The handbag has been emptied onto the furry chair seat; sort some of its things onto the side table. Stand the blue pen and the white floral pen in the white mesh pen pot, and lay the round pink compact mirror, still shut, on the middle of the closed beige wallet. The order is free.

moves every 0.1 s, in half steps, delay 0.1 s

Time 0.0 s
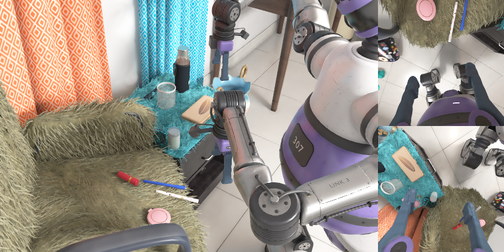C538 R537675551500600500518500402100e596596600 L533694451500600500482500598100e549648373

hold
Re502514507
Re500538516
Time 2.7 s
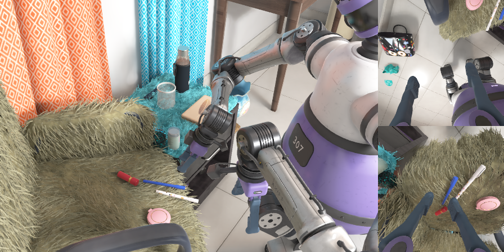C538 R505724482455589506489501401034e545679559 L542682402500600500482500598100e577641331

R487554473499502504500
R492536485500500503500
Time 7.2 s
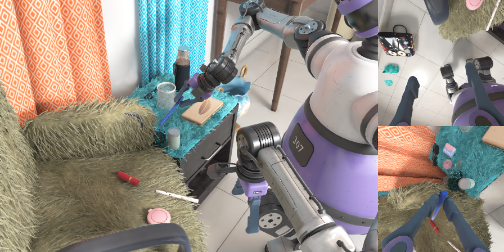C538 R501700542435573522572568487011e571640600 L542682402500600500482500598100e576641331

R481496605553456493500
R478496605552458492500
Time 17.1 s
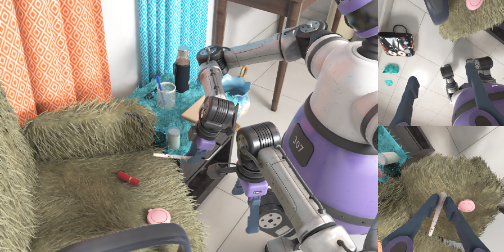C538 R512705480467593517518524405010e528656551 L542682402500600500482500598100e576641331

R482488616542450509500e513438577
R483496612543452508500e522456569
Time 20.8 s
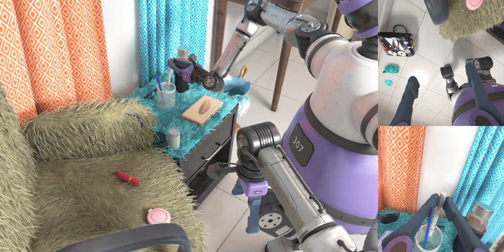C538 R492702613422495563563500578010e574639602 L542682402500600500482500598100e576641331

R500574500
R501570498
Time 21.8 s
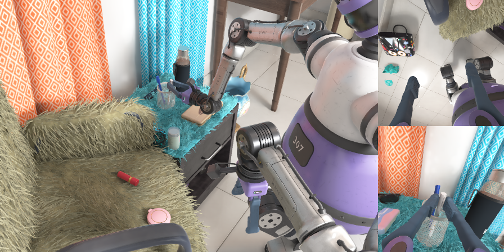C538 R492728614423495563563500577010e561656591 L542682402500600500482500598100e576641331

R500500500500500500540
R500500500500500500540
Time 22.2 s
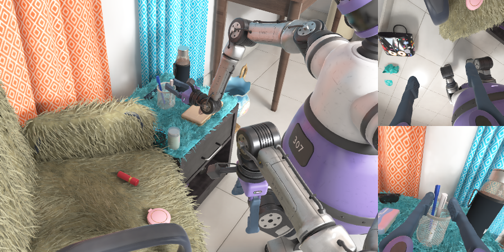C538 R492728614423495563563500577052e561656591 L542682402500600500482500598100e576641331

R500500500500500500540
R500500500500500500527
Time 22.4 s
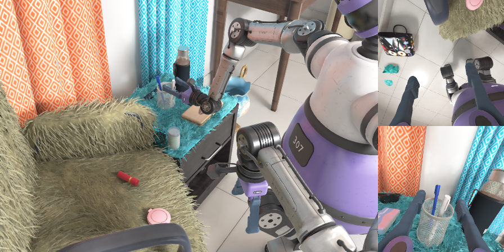C538 R492728614423495563563500577079e561656591 L542682402500600500482500598100e576641331

hold
hold
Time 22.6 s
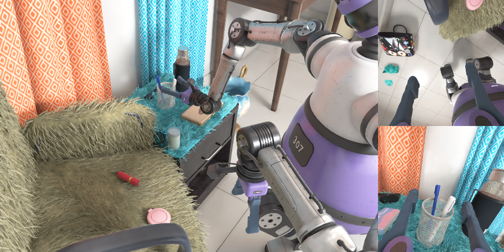C538 R492728614423495563563500577094e561656591 L542682402500600500482500598100e576641331

R503498497
R520482480
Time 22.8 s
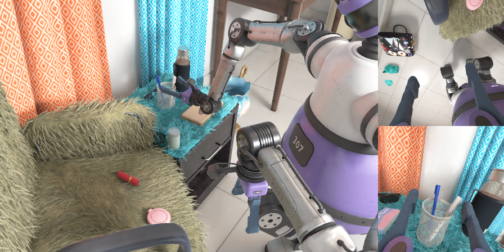C538 R492728614423495563563500577094e561656591 L542682402500600500482500598100e576641331

R538466459
R540460429500496494500
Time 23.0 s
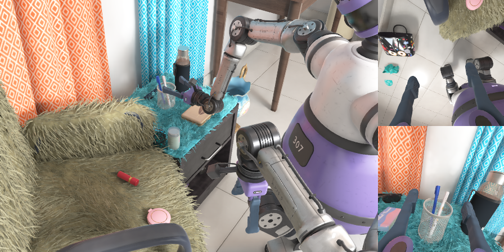C538 R496724609423496563563500577094e563653594 L542682402500600500482500598100e576641331

R529466404496494489500
R513478390496492486500e493490499
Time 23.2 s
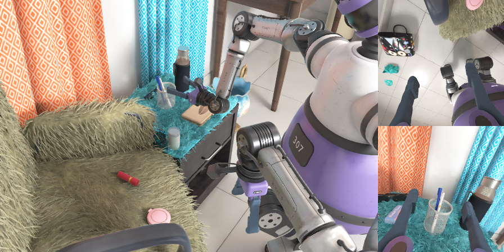C538 R499721602422499562562499578094e564651595 L542682402500600500482500598100e576641331

R495490383495490485500e475500486
R488496379494490482500e467506480
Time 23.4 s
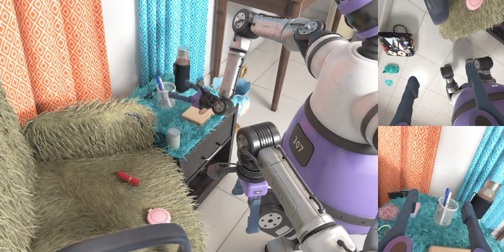C538 R500719586419506559559496581094e563649594 L542682402500600500482500598100e576641331

R488496379496488480500
R488498379494486479500
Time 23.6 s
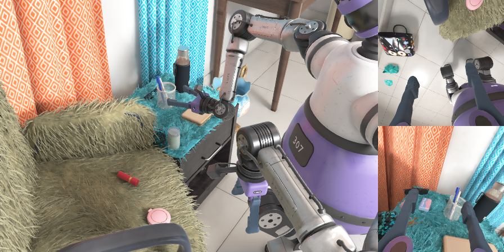C538 R499719576418512556556494583094e561650593 L542682402500600500482500598100e576641331

R486498380493486478500
R488498379493484478500e458508466
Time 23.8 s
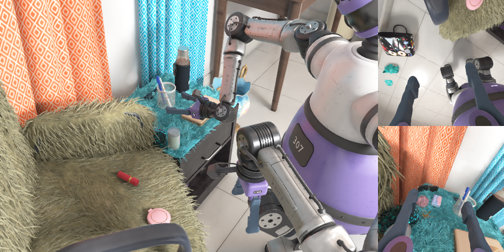C538 R498719563417520552551492586094e557651591 L542682402500600500482500598100e576641331

R488498379493484478500e453504463
R489498380491482477500e456504459
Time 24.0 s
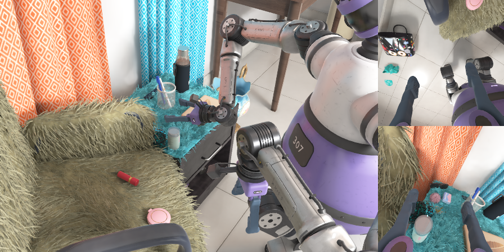C538 R496718546416530545544490589094e550653584 L542682402500600500482500598100e576641331

R489498380491482477500
R488496379492482475500
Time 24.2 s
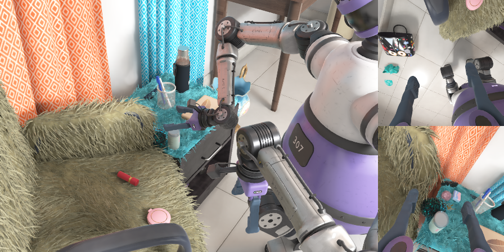C538 R495718533416539538537489592094e545653580 L542682402500600500482500598100e576641331

R489498377492480475500
R489496377491480477500
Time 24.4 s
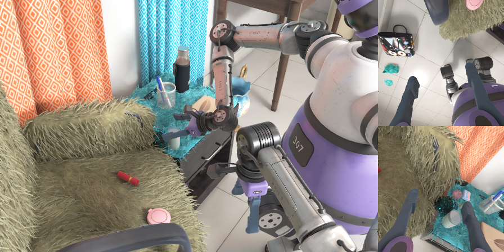C538 R494718523418546533531489594094e543654577 L542682402500600500482500598100e576641331

R488496379491480477500e457498440
R489498380490480478500e458496435
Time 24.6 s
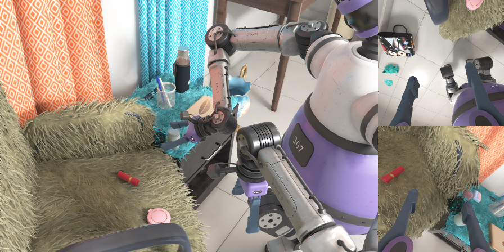C538 R493717509420554525523489597094e538655570 L542682402500600500482500598100e576641331

R491496379490480478500
R491496379491482479500
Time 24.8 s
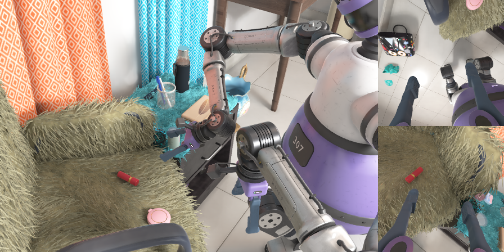C538 R492717496423562517515491599094e533654563 L542682402500600500482500598100e576641331

R491496379492482482500
R491500379492482482500
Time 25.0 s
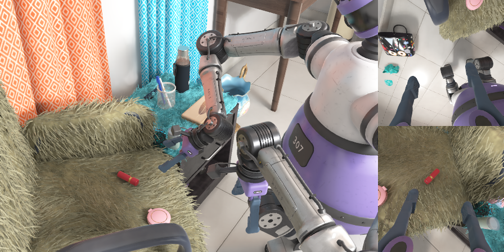C538 R490717482427568510508493599094e529655555 L542682402500600500482500598100e576641331

R489502380492482482500
R491510384492484485500
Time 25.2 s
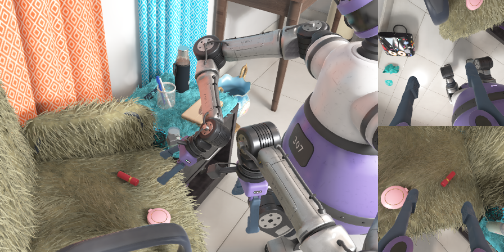C538 R489717469431573504501496600094e527655547 L542682402500600500482500598100e576641331

R492520393493486489500
R493532410495490490500
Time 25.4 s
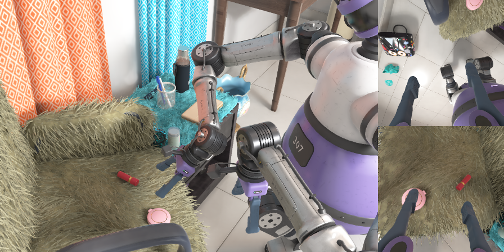C538 R488718456435576498495499600094e525656538 L542682402500600500482500598100e576641331

R494542430495492493500
R496546452497494495500
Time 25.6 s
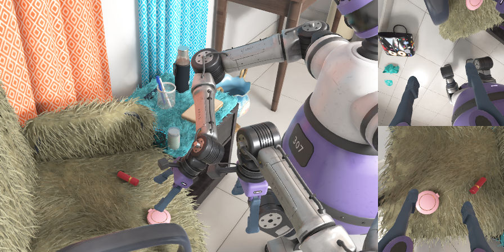C538 R488722447438579495492500600094e525658529 L542682402500600500482500598100e576641331

R498544469497496497500
R499528486
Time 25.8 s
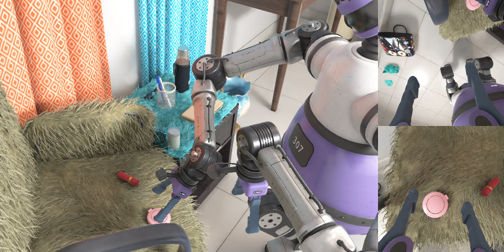C538 R487727442440580493490501599094e525661524 L542682402500600500482500598100e576641331

hold
hold
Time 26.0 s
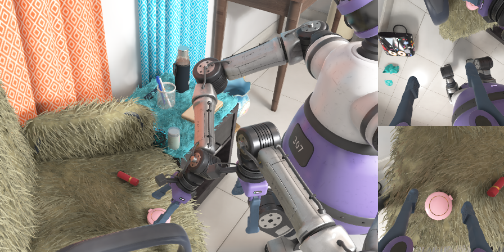C538 R487729441440579492489502599094e526663522 L542682402500600500482500598100e576641331

hold
hold
hold
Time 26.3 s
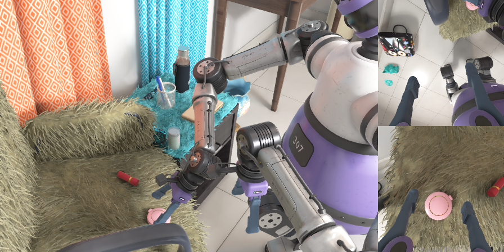C538 R487729441440579492489502599094e526663522 L542682402500600500482500598100e576641331

hold
R500500503
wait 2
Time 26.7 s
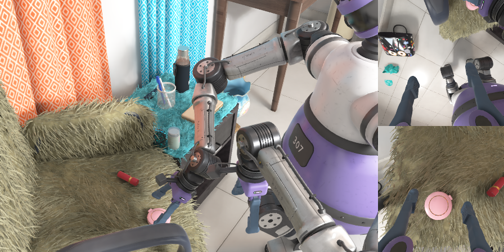C538 R487729441440579492489502599094e526663523 L542682402500600500482500598100e576641331

hold
R501512498
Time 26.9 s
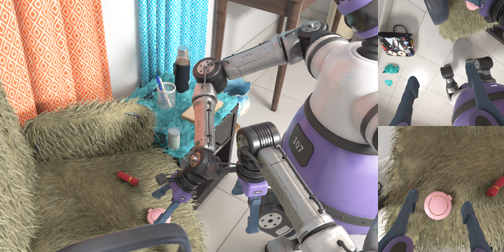C538 R487729441440579492489502599094e526663523 L542682402500600500482500598100e576641331

R501524498
R501528498500498497500
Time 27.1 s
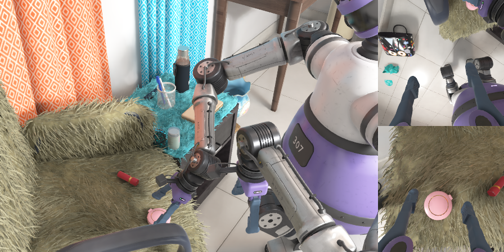C538 R487732441440580492489502599094e527664522 L542682402500600500482500598100e576641331

R500524497
R500522497
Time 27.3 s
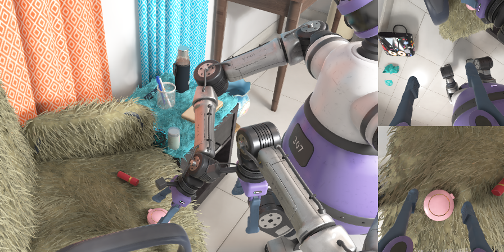C538 R487734441441580491489502599094e527664522 L542682402500600500482500598100e576641331

R501520498e502502494
R500514500
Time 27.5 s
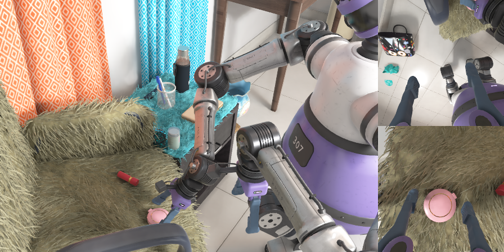C538 R487737441441580491488502599094e528666521 L542682402500600500482500598100e576641331

R500508500
hold
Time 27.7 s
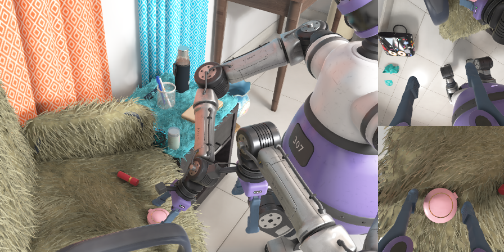C538 R487738441441580491488502599094e528665521 L542682402500600500482500598100e576641331

R500502500
hold
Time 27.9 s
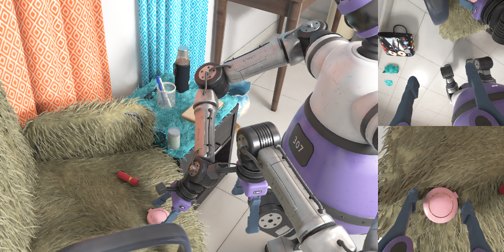C538 R488738441441580491488502599094e528666520 L542682402500600500482500598100e576641331

hold
R500500500500500500460
R500500500500500500460
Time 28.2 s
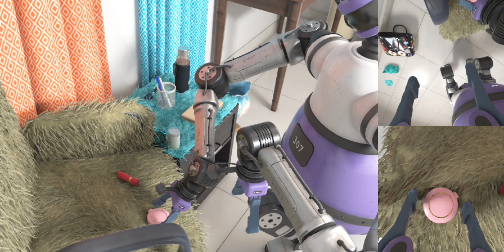C538 R488738441441580491488502599094e528666520 L542682402500600500482500598100e576641331

R500500500500500500460
R500502497498500499460
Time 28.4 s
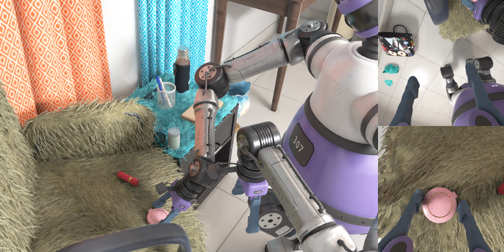C538 R488738441441580492489502599068e528666521 L542682402500600500482500598100e576641331

R498502499498500499490
R498502499497500500490
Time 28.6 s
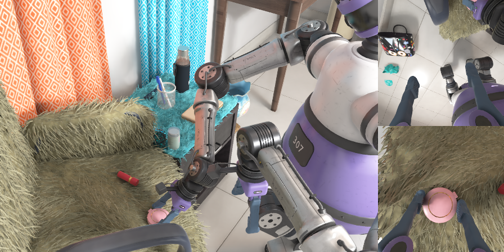C538 R488738441441580492489502599068e528666520 L542682402500600500482500598100e576641331

R498502499499500502490
hold
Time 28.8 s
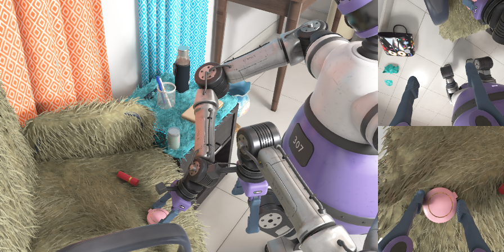C538 R487738441441580491489503599068e528666521 L542682402500600500482500598100e576641331

hold
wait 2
R505476525
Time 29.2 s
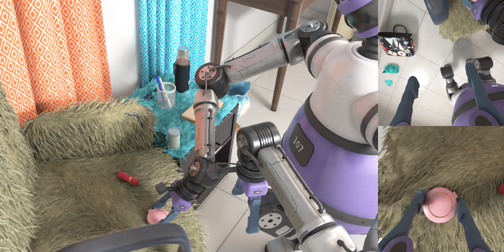C538 R487738441440580492489502599068e528666520 L542682402500600500482500598100e576641331

R511452554500502500500
R519448585500508497500
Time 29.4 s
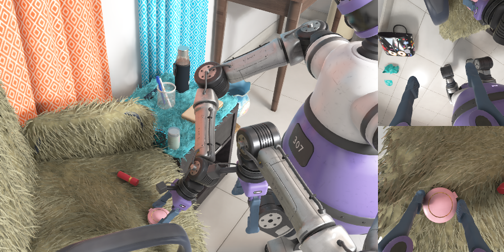C538 R488734445440580491489502599068e527663527 L542682402500600500482500598100e576641331

R525462606500512494500
R528478618500516494500
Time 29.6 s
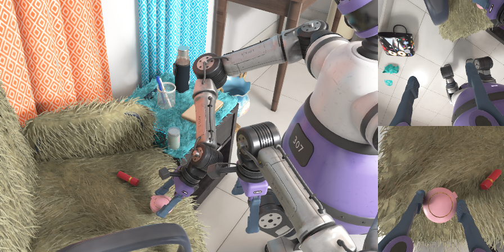C538 R491729454441581493492503600068e527661538 L542682402500600500482500598100e576641331

R529490623500518494500
R530500625500518494500
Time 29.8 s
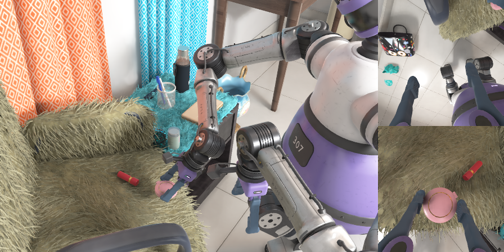C538 R494727467442582496498504600068e529659549 L542682402500600500482500598100e576641331

R531506627500520494500
R530508625500522494500
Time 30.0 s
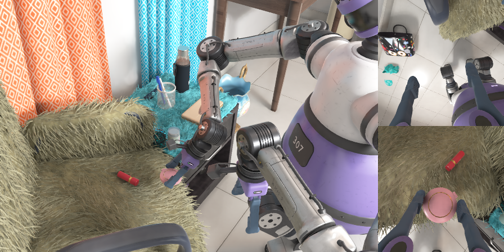C538 R497728481444583499505504600068e533658561 L542682402500600500482500598100e576641331

R530506625501524493500e547476587
R531506624501524493500e550472583
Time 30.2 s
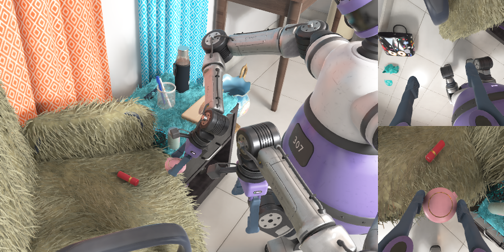C538 R499728491445584503511504599068e536657566 L542682402500600500482500598100e576641331

R529506623501524496500
R529508623501526496500
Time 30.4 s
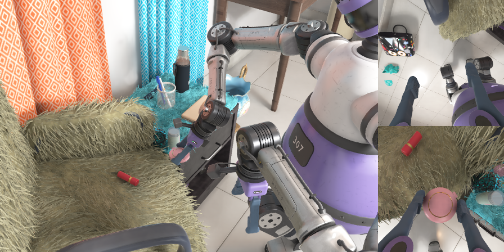C538 R503729505448585508520504598068e542654575 L542682402500600500482500598100e576641331

R529506623501526496500
R529506623501526496500
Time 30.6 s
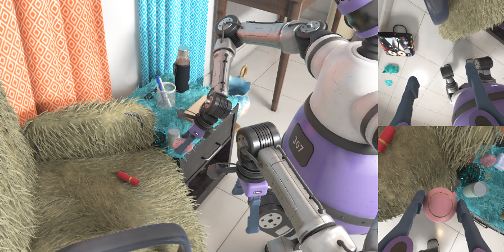C538 R507730522451586514532503595068e553649588 L542682402500600500482500598100e576641331

R531506624501524496500
R529506623501524498500
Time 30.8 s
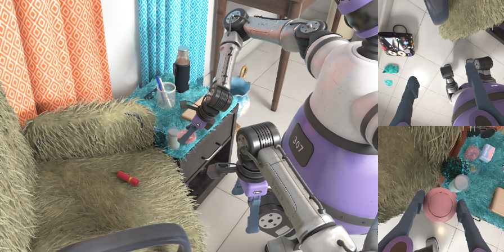C538 R509730532453587517539503592068e557648592 L542682402500600500482500598100e576641331

R529506623501524498500
R531506621503524497500
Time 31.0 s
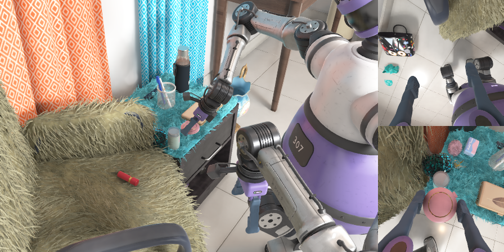C538 R513731546455587522547502588068e566643598 L542682402500600500482500598100e576641331

R531506621503524497500
R529508623503522500500
